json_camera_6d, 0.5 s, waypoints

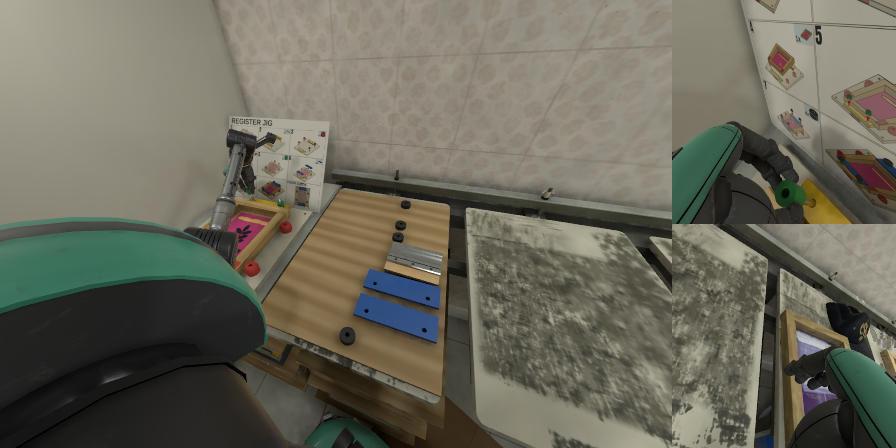R 556 243 175, 10 75 66, 67 -54 51, 96, tips 15 -12 123, 21 106 124, 4 106 125, -13 107 122, -28 104 102. L -306 -124 792, 7 75 66, 75 40 -53, 16, tips 15 -32 124, 24 -62 125, 6 -62 125, -10 -42 56, -22 -42 51. Base. Head 42 35. Camera 1292, -7 -75 -66
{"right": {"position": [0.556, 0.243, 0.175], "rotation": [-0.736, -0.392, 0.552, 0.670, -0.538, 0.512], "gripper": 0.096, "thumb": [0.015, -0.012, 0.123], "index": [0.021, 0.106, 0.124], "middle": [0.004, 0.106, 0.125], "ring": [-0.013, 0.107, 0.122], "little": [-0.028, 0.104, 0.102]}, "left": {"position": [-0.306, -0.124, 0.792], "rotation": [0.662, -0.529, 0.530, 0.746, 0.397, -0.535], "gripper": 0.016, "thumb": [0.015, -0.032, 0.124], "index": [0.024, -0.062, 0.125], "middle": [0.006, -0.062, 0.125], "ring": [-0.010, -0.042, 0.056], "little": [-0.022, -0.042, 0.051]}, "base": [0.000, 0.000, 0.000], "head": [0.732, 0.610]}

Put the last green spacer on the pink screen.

{"right": {"position": [0.556, 0.243, 0.175], "rotation": [-0.736, -0.392, 0.552, 0.670, -0.538, 0.512], "gripper": 0.096, "thumb": [0.015, -0.012, 0.123], "index": [0.021, 0.106, 0.124], "middle": [0.004, 0.106, 0.125], "ring": [-0.013, 0.107, 0.122], "little": [-0.028, 0.104, 0.102]}, "left": {"position": [-0.305, -0.113, 0.800], "rotation": [0.662, -0.529, 0.530, 0.746, 0.398, -0.535], "gripper": 0.001, "thumb": [0.016, -0.047, 0.119], "index": [0.022, -0.054, 0.122], "middle": [0.006, -0.055, 0.122], "ring": [-0.010, -0.042, 0.056], "little": [-0.022, -0.042, 0.051]}, "base": [0.000, 0.000, 0.000], "head": [0.731, 0.611]}
